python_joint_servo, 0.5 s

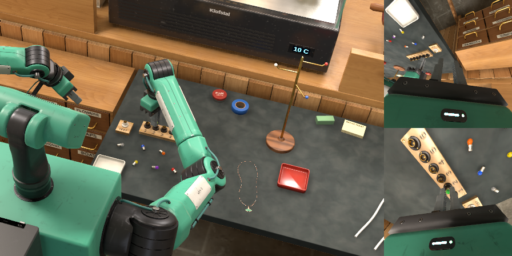R joints 60 9 -49 66 -133 105 154, 712 -77 45, 0 0 -100, -91 41 1, 9. L joints 102 48 -107 113 -99 53 -146, 610 155 168, 38 -33 -87, 58 81 -5, 23. Torso joints 600. Camera -686 -450 1524, 68 12 -72, 26 -96 8
right.servo_j([1.048, 0.158, -0.855, 1.146, -2.317, 1.831, 2.686])
right.gripper.move(0.009)
left.servo_j([1.788, 0.846, -1.865, 1.973, -1.728, 0.919, -2.555])
left.gripper.move(0.023)
torso.move(0.600)

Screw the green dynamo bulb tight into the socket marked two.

right.servo_j([1.052, 0.163, -0.863, 1.151, -2.313, 1.828, 2.649])
right.gripper.move(0.024)
left.servo_j([1.789, 0.848, -1.865, 1.975, -1.729, 0.919, -2.554])
